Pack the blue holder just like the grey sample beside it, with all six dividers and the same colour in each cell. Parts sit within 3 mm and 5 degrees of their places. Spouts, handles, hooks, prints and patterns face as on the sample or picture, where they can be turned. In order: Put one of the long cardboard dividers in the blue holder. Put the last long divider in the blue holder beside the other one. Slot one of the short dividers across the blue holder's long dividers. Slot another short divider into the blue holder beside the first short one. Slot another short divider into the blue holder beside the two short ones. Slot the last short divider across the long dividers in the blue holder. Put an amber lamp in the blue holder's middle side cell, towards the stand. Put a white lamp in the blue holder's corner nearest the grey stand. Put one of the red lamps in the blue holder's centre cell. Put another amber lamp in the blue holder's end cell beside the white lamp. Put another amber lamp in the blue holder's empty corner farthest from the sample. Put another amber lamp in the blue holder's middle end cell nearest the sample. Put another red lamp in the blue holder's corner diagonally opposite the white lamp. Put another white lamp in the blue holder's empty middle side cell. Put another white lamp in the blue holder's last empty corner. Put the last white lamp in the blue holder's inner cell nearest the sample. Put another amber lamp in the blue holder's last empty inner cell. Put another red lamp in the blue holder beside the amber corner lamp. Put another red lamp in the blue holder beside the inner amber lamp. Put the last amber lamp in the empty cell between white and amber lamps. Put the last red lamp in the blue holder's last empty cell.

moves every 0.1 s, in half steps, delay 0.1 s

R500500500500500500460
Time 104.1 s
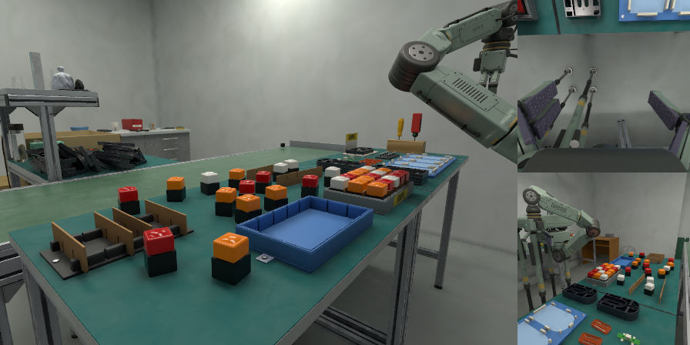C511 R672494482499600500567500574120e597471450

R492502501500498500460
R480504502500494500460
R454508504500486500460
R426512507500478500460
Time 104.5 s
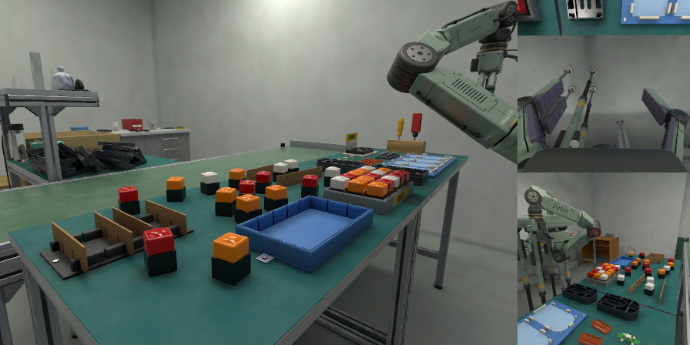C511 R669494482499600500565500576102e596472449

R404516511500472500460
R395518513500468500460
R390520512500466500460
R388520512500466500460e455526433
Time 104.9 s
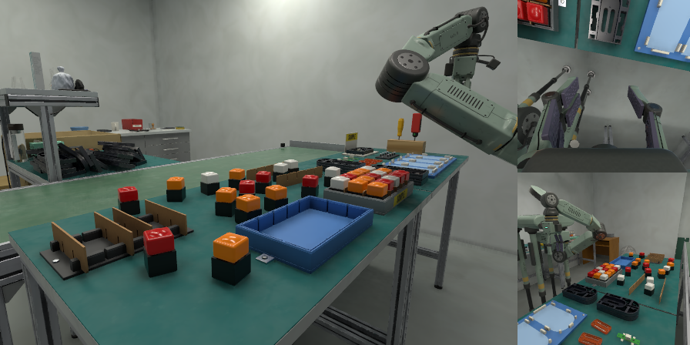C511 R648498485500600500547500588066e585478440

R388520512500466502460e465518429
R386520512500466502464e471514432
R390518512500468502500e477514441
R388520512500466502500e480516447
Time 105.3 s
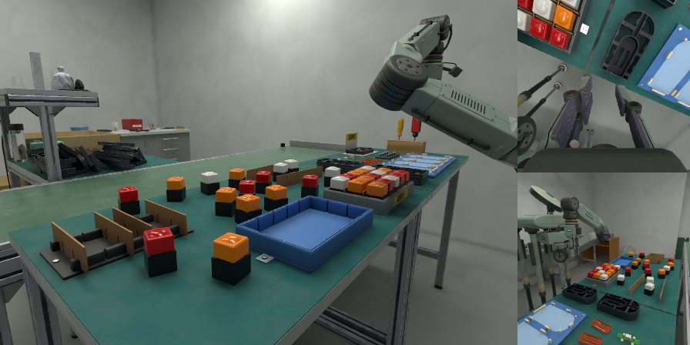C511 R625502487500600500524500597030e577483426

R390520512500466502500e492498443
R388520512500466500500e498488443
R388518512500466502500e498494458
R389520514500466502500e495506474
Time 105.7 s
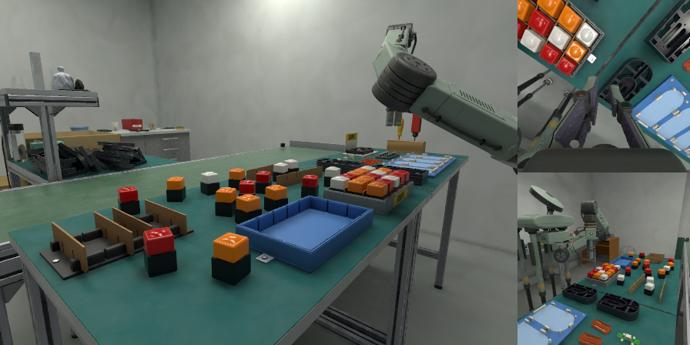C511 R601506489501600500499500600016e574484414

R387520514500466502500
R387520514500466502500
R393518513500466502500
R391520514502466502500
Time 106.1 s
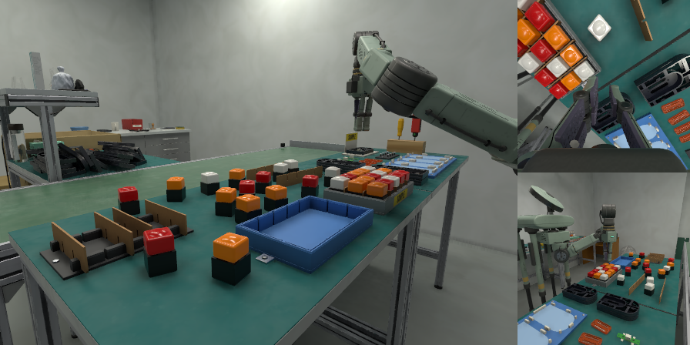C511 R577511492501600499474501597016e573487410

R391520514502468502500e498506511
R389522514500466502500e500504520
R389522516500466502500e499506531
R389526516500466502500e499512539
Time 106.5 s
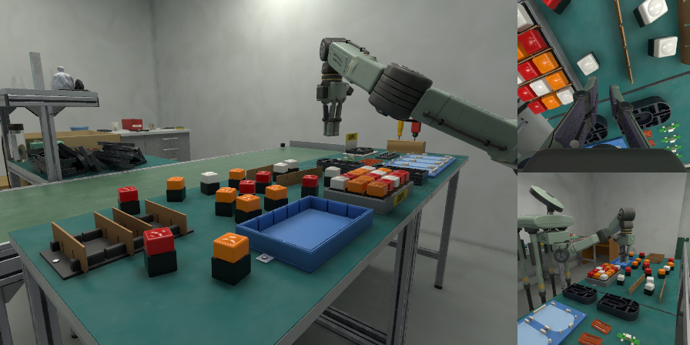C511 R554515494501600499451501587016e572489412

R395528515500468502500e502512542
R407530515500472502500e504512544
R429530511501478504500
R461528509501488504500
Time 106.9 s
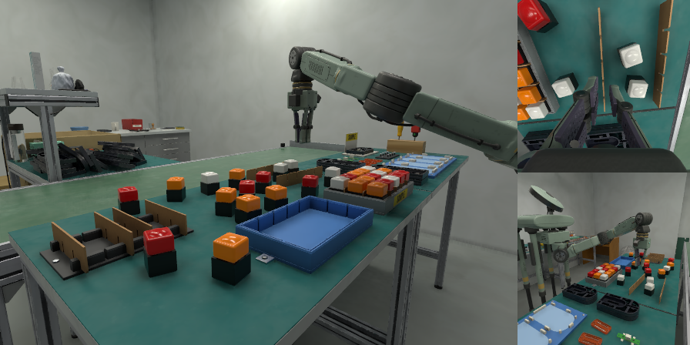C511 R533521496502600500433501574016e572491421

R485520507
R494508503
hold
hold
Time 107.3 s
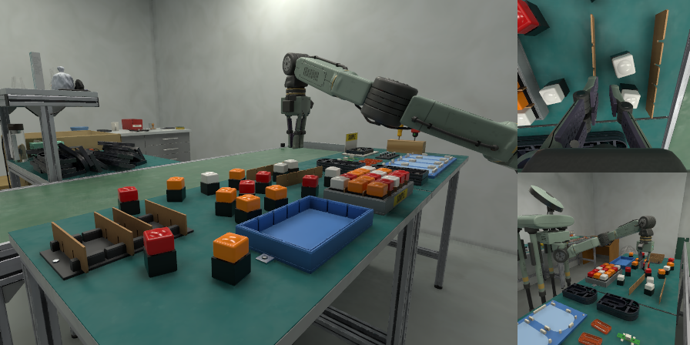C511 R529525497500600500430500572016e572494424

hold
hold
R510512498
R517528495
R525552489
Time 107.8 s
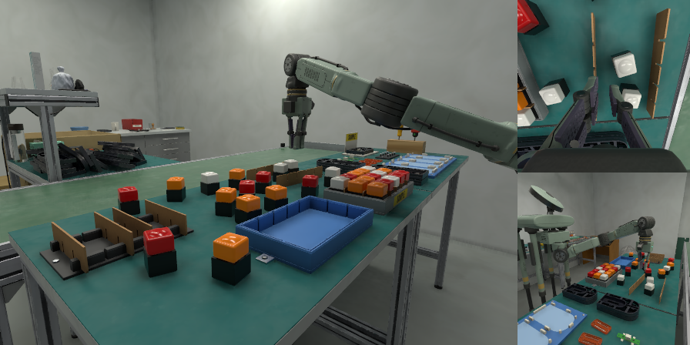C511 R530526497500600500431500572016e572494423

R528568487502498498500
R519560493e488528466
R508544497
R502522500500500500500
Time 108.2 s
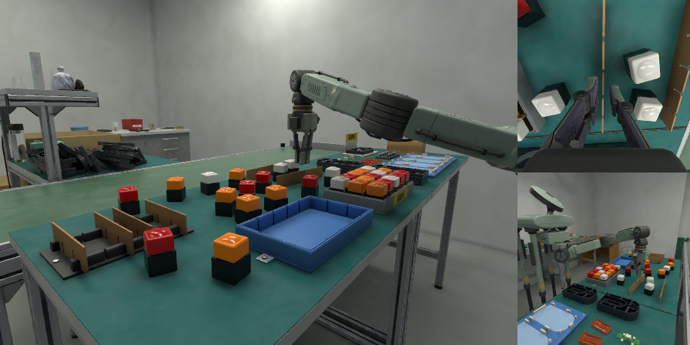C511 R535538495500600501430500571016e568500414

hold
hold
hold
R503502504
R503506504
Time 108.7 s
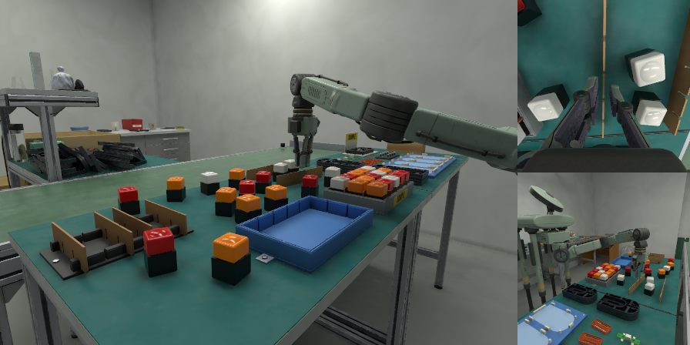C511 R535540495500600501430500571016e568501413

R503516504
R500524502
R500532500
R500532498498500500492
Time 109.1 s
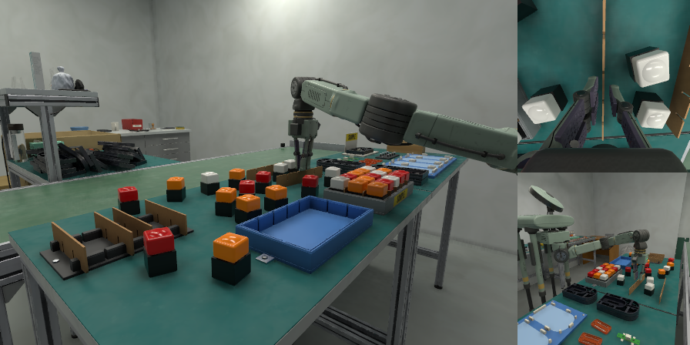C511 R535543496500600501430500571016e567503413

R500526500
R500516500
hold
hold
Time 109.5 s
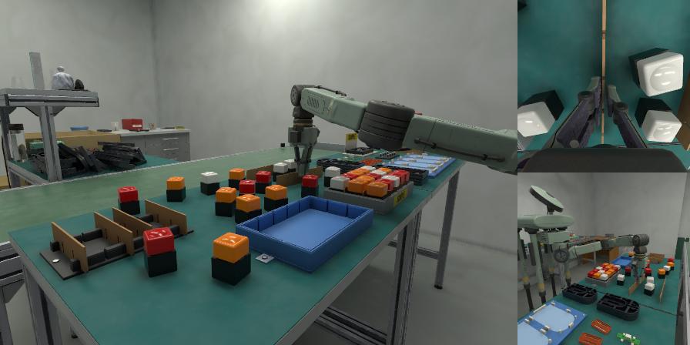C511 R535549496500600500430500571007e567506413

hold
R500500500500502500493
hold
hold
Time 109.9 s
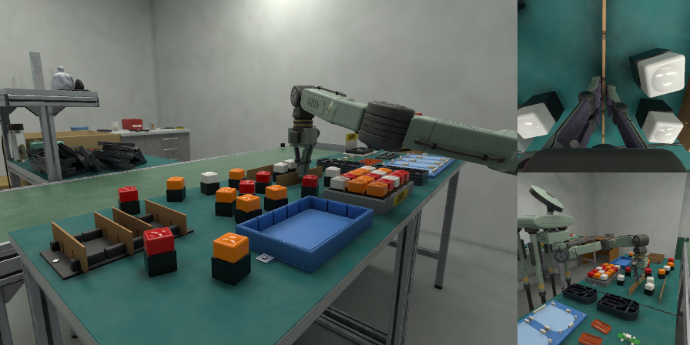C511 R535549495500600500430500572004e567506413

hold
hold
hold
hold
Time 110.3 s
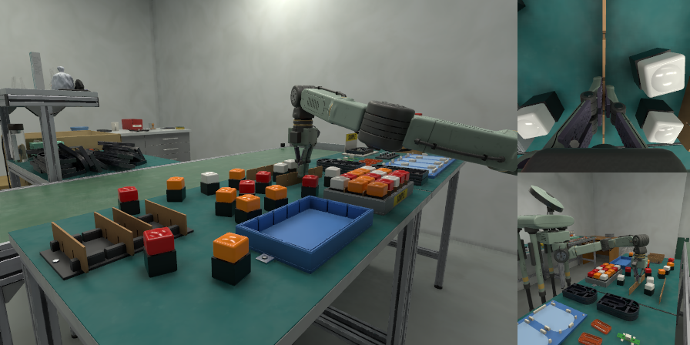C511 R535549495500600500431500572002e567506413

hold
R500486500
R500468498e505478503
R499442486e507466495
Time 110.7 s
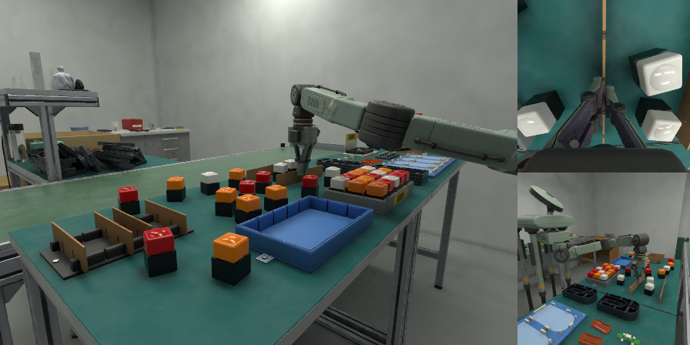C511 R535547495500600500431500572002e567506413

R499422470500498500500e509458484
R498420442e509462458
R495430418500498500500e509468435
R494454399500498498500e507482417
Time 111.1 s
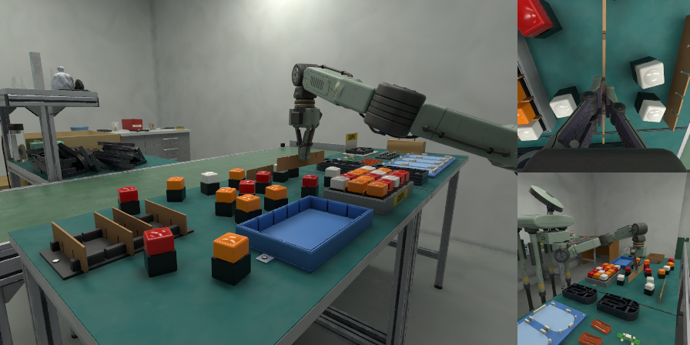C511 R535532486500600500430500571002e569498409

R495478391500496498500e508494407
R496492387e514500398
R495498383498496500500e528480397
R495502385e533480403
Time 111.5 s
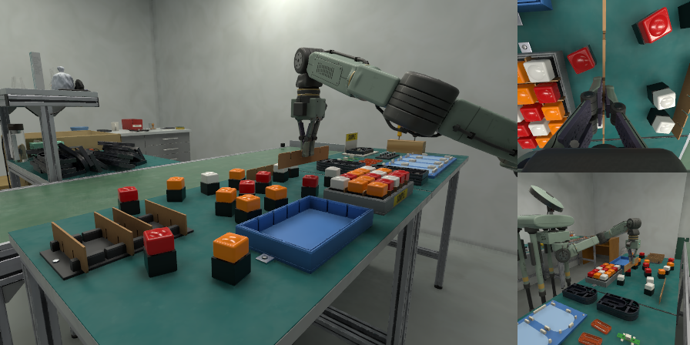C511 R534527463500600501428499570002e571495389

R494500387500498498500e532496409
R493502385500496498500e533508413
R493502385e536510418
R496500387e539510424
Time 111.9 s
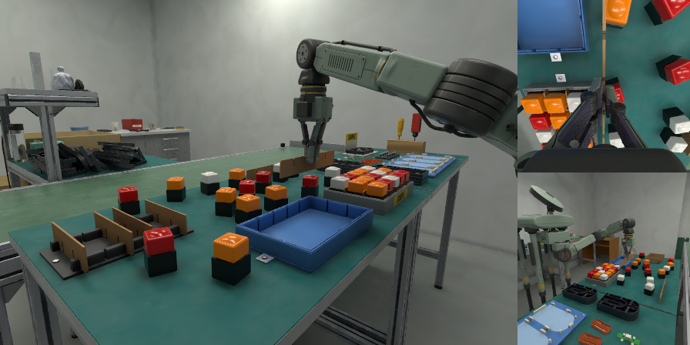C511 R533527439500600500426499568002e578494368

R495500385498496500500e548494428
R493502385e557482433
R493504385500496500500e555492435
R493510385e548510440
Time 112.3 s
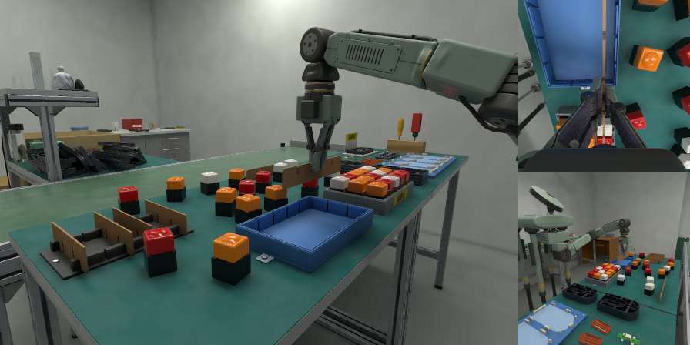C511 R532528414499600500425500566002e588493352

R494518389498498498500e543518447
R496530399498496498500e540524452
R497540415e540512460
R497542450e532494476
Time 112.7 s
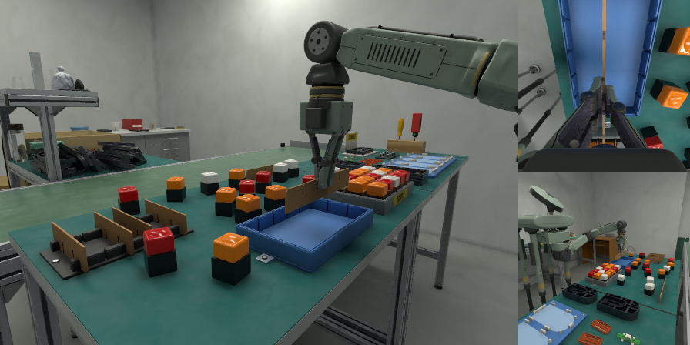C511 R531532392500600500424500564002e598497340

R499532482e518494489
R499518496
hold
hold
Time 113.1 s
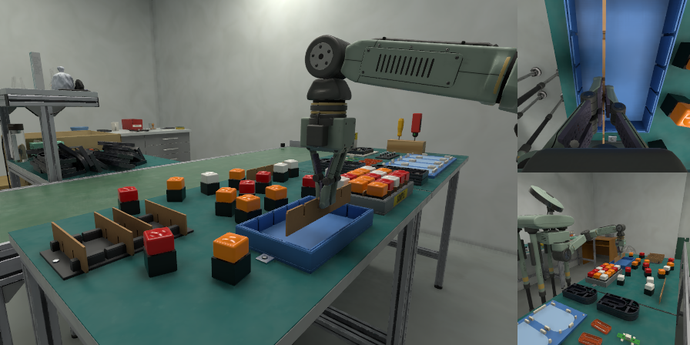C511 R530538387500600500424501564002e603497337

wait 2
R498504498498500500500
R493506497498502498500
R494508499
R498510500498500498500
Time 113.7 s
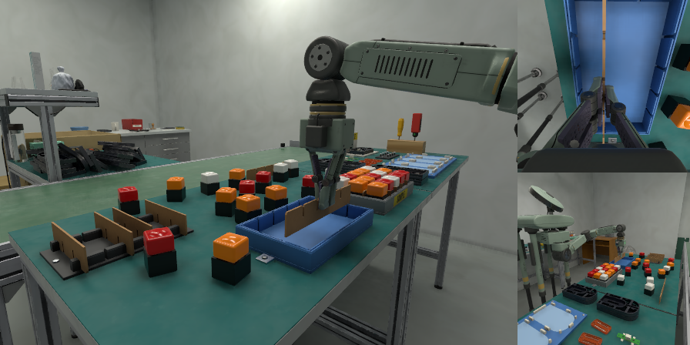C511 R530539387501600499424501565002e602497337

R502512500
R500512500500500500500
R500512500
R500514500
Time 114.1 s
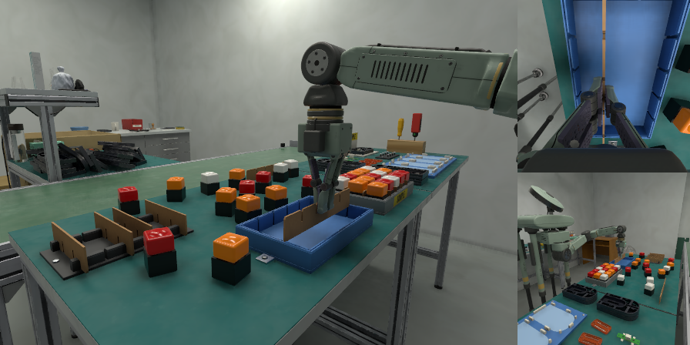C511 R529541387501600498424502565002e601498337

R500512500
R500512500
R500510500
R500510500
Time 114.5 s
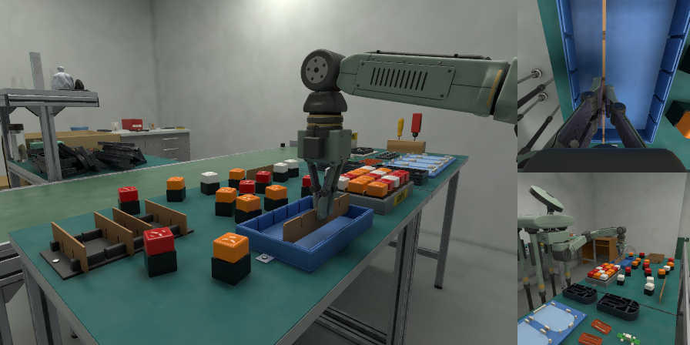C511 R529544387501600498424502565002e601499337

R500512500
R500512500
R500512500
R500510500
